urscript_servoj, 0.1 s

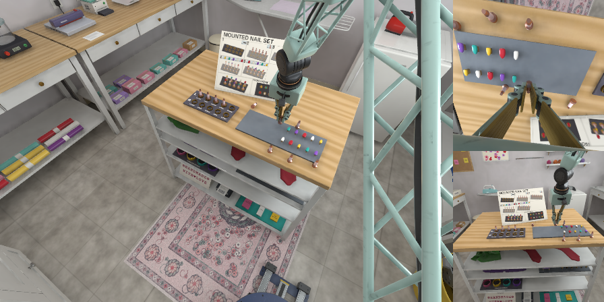R joints -30 48 101 -22 20 50, 800 400 76, 25 0 -97, 0 100 0, 11. Torso joints 216. Camera 43 248 777, 52 31 -80, 51 -86 0
servoj([-0.5271, 0.8405, 1.7628, -0.3824, 0.3406, 0.8753])
rq_move(238)
set_torso([0.216])

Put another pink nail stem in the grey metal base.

servoj([-0.5571, 0.8092, 1.7162, -0.3226, 0.4261, 0.8379])
rq_move(255)
